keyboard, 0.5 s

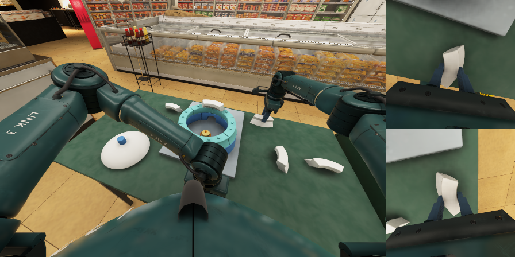R 371 444 512, 1 100 0, 30 0 95, 32. L 36 443 139, 1 100 1, 95 -1 -31, 32. Base. Head 0 46. Camera 481, 0 72 70, 100 0 0

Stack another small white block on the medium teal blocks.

R> r22 x32 L> r23 x32
